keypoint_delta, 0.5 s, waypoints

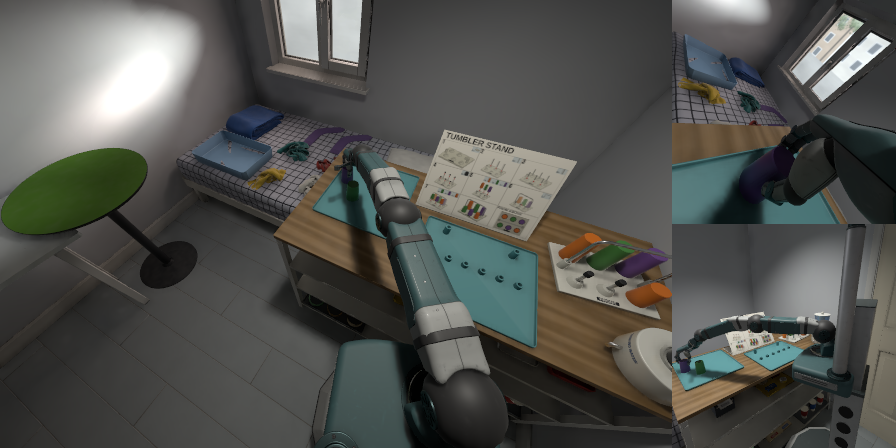R 52 698 835, -3 98 19, -14 -19 97, 44, tips 15 16 124, 24 76 125, 7 75 125. Base. Camera 765, 0 79 61, 100 0 0

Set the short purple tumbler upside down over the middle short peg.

R527481479499496514506502484t501511498i499493499m500494498 B500500500
